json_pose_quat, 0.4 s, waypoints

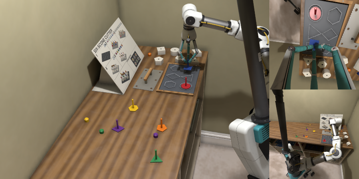R 720 -220 97, 0 0 -100, 97 23 0, 4, tips 0 -9 199, 7 4 200, -7 4 200. Base. Camera -401 912 1074, 67 -45 -59, -60 -80 -7
{"arm": {"position": [0.720, -0.220, 0.097], "rotation": [0.002, -0.619, -0.785, -0.001], "gripper": 0.004, "thumb": [0.000, -0.009, 0.199], "index": [0.007, 0.004, 0.200], "middle": [-0.007, 0.004, 0.200]}, "base": [0.000, 0.000, 0.000]}

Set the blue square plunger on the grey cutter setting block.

{"arm": {"position": [0.731, -0.257, 0.079], "rotation": [-0.002, -0.614, -0.790, 0.003], "gripper": 0.000, "thumb": [0.000, -0.005, 0.198], "index": [0.002, 0.001, 0.197], "middle": [-0.002, 0.001, 0.197]}}
